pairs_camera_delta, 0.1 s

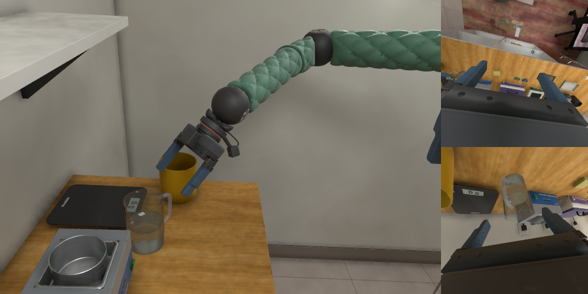R -105 69 769, -61 79 -5, 57 40 -71, 110. L 213 32 274, -5 89 46, -1 46 -89, 110. Camera 576, 5 -89 -46

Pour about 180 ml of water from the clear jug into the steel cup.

R: position x=-13 y=+22 z=-3 rotation rx=+0.0 ry=+0.1 rz=+0.0 | L: position x=-1 y=+0 z=+0
